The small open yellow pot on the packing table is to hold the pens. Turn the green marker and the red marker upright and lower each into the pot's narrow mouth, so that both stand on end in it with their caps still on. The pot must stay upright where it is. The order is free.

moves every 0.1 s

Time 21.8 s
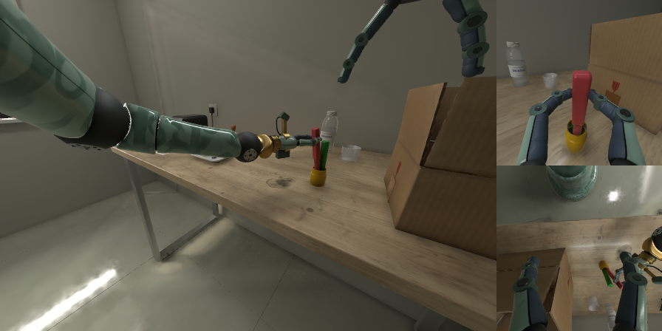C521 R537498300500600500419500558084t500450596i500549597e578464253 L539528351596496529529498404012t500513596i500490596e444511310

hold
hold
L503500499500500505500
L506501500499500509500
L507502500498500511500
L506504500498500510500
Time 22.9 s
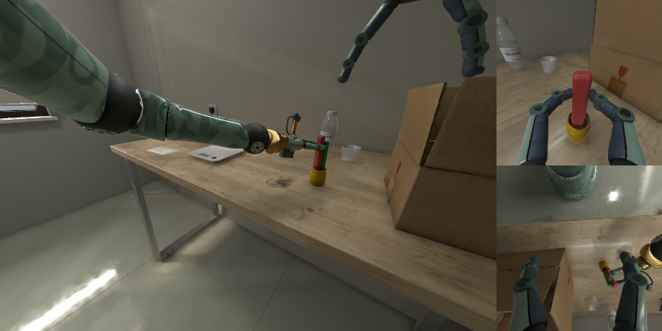C521 R537498300500600500419500558084t500450596i500549597e578464253 L542533353595517528529500404012t500513596i500490596e447507314

L500504498
L500502498500500501500
hold
hold
Lt500488495i500517492
L500499499t500496499i500506498
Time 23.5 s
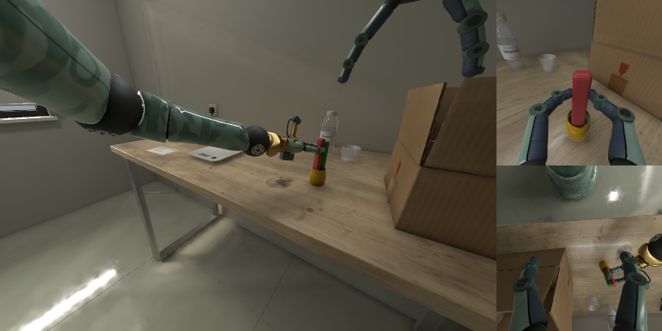C521 R537498300500600500419500558084t500450596i500549597e578464253 L543534353594517528529500404013t500514596i500490596e448507314

Lt500501500i500499500
L498499498t500503500i500497500
L495498497t500505500i500495500
L491497495t500513500i500486500
L482495492t500510500
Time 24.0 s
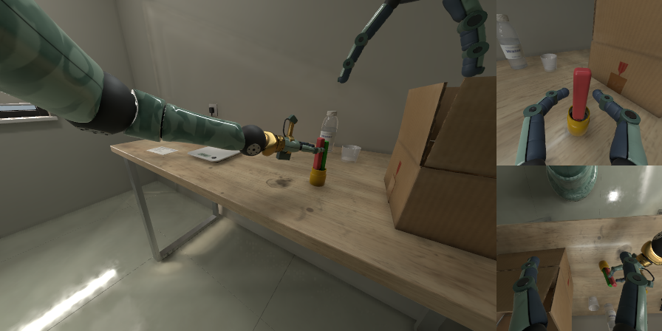C521 R537498300500600500419500558084t500450596i500549597e578464253 L539534352594517528529500404030t500523596i500481597e445506313

L473493490t500506500i500491500
L469489489i500496500
L470486489
L475485490
L481485491
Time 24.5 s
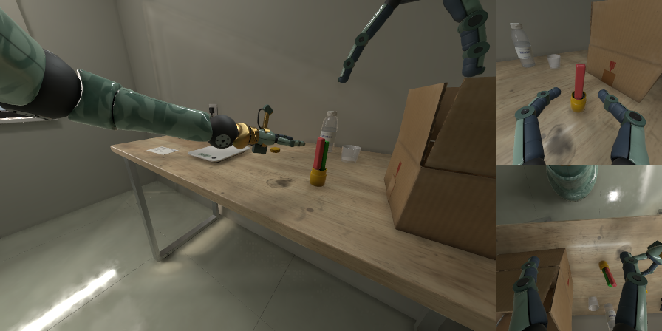C521 R537498300500600500419500558084t500450596i500549597e578464253 L525528347594517528529500404040t500526596i500475597e431500309

L486487493
L490489495
L495493497
hold
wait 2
L500499497
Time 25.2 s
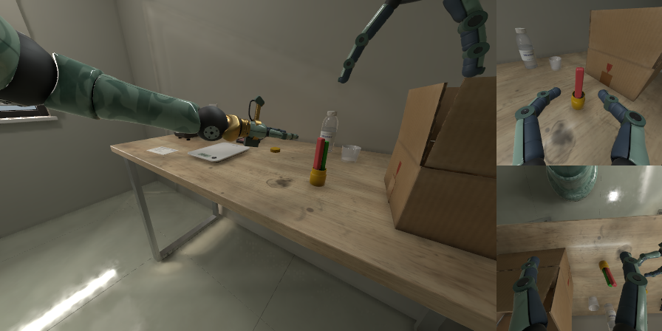C521 R537498300500600500419500558084t500450596i500549597e578464253 L521524346594517528529500404040t500526596i500475597e427496307

hold
hold
hold
hold
hold
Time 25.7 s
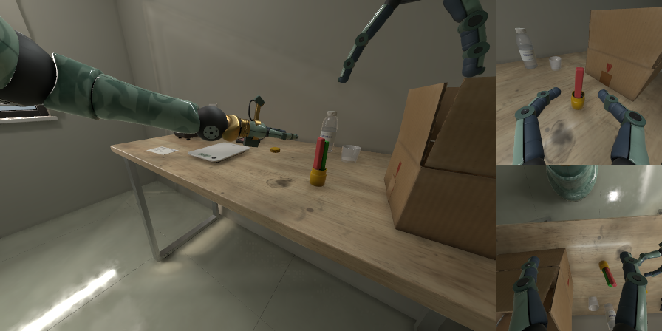C521 R537498300500600500419500558084t500450596i500549597e578464253 L521524346594517528529500404040t500526596i500475597e426496307

hold
hold
hold
hold
hold
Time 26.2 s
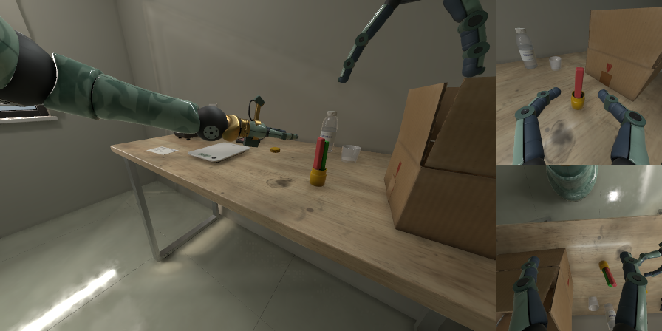C521 R537498300500600500419500558084t500451596i500549597e578464253 L521524346594517528529500404040t500526596i500475597e426496307

done
